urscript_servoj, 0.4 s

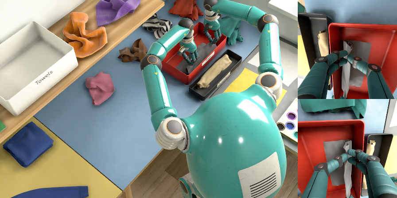R joints 117 66 -87 73 -77 93 10, 591 -298 96, -15 -5 -99, -92 -37 16, 0, tips 0 -8 144, 12 8 146, -12 8 146. L joints 127 19 -85 58 -70 86 87, 522 -119 95, -14 -6 -99, 92 37 -15, 0, tips 0 8 143, 12 -7 145, -12 -7 145. Torso joints 354. Base. Camera -552 604 1614, 52 -23 -82, -46 -89 -4
servoj([2.0465, 1.1557, -1.5170, 1.2715, -1.3378, 1.6231, 0.1700]) # right
rq_move(255) # right
set_thumb([0.000, -0.008, 0.144]) # right
set_index([0.012, 0.008, 0.146]) # right
set_middle([-0.012, 0.008, 0.146]) # right
servoj([2.2203, 0.3282, -1.4768, 1.0124, -1.2225, 1.4970, 1.5201]) # left
rq_move(255) # left
set_thumb([0.000, 0.008, 0.143]) # left
set_index([0.012, -0.007, 0.145]) # left
set_middle([-0.012, -0.007, 0.145]) # left
set_torso([0.354])
set_base([0.000, 0.000, 0.0000])

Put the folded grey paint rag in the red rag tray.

servoj([2.0388, 1.0717, -1.5230, 1.1387, -1.3379, 1.6468, 0.1184]) # right
set_thumb([0.000, -0.001, 0.141]) # right
set_index([0.012, 0.002, 0.143]) # right
set_middle([-0.012, 0.002, 0.143]) # right
servoj([2.1958, 0.3102, -1.4732, 0.9157, -1.2153, 1.5103, 1.4367]) # left
set_thumb([0.000, 0.003, 0.141]) # left
set_index([0.012, -0.003, 0.143]) # left
set_middle([-0.012, -0.002, 0.143]) # left
